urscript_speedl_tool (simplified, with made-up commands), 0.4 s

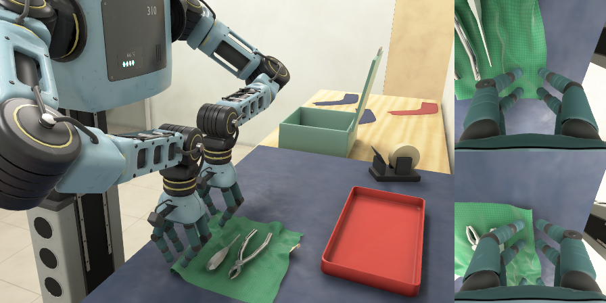R -84 460 671, -1 100 0, -91 -1 42, 16, tips 19 -16 131, 19 16 131, -19 15 131, -19 -16 131. L -19 461 818, 0 100 0, -91 0 42, 22, tips 19 19 131, 19 -19 131, -19 -19 131, -19 19 131. Base. Camera 485, 0 35 94, 100 -1 0

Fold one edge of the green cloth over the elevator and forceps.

right: speedl(in_tool([-0.001, 0.001, 0.014, 0.00, 0.00, 0.00]), a=5)
right: rq_move(220)
right: set_thumb([0.000, 0.000, 0.000])
right: set_index([0.000, 0.000, 0.000])
right: set_middle([0.000, 0.000, 0.000])
right: set_ring([0.000, 0.000, 0.000])
left: speedl(in_tool([-0.001, 0.001, 0.014, 0.00, 0.00, 0.00]), a=5)
left: rq_move(206)
left: set_thumb([0.000, 0.000, 0.000])
left: set_index([0.000, 0.000, 0.000])
left: set_middle([0.000, 0.000, 0.000])
left: set_ring([0.000, 0.000, 0.000])
set_base([0.000, 0.000, 0.000])
